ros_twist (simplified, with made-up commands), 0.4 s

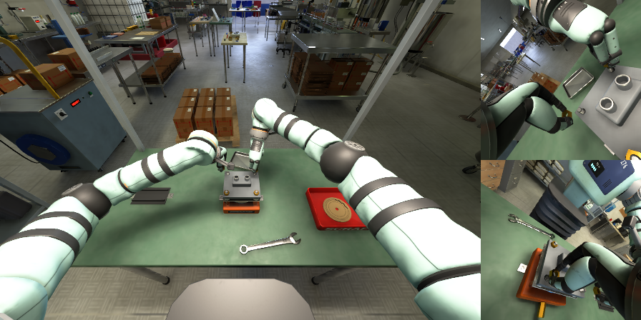R 507 -55 141, 0 0 -100, -93 37 0, 5, tips 13 27 104, 13 52 105, 6 38 53. L 509 69 147, -1 0 -100, -98 21 1, 6, tips 13 -26 104, 13 -51 105, 6 -38 52. Base. Head 0 42. Camera 119 2 599, 69 0 -73, 0 -100 0

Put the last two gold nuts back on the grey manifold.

right_twist: {linear: {x: -0.001, y: -0.001, z: -0.009}, angular: {x: 0.01, y: 0.01, z: 0.14}}
right_gripper: {position: 0.000}
right_thumb: {thumb_x: 0.000, thumb_y: 0.000, thumb_z: 0.000}
right_index: {index_x: 0.000, index_y: 0.000, index_z: 0.000}
right_middle: {middle_x: 0.000, middle_y: 0.000, middle_z: 0.000}
left_twist: {linear: {x: -0.005, y: -0.040, z: -0.024}, angular: {x: 0.01, y: -0.01, z: 1.31}}
left_gripper: {position: 0.000}
left_thumb: {thumb_x: 0.000, thumb_y: 0.000, thumb_z: 0.000}
left_index: {index_x: 0.000, index_y: 0.000, index_z: 0.000}
left_middle: {middle_x: 0.000, middle_y: 0.000, middle_z: 0.000}
cmd_vel: {linear: {x: 0.000, y: 0.000}, angular: {z: 0.000}}
head: {pan: 0.00, tilt: 0.00}
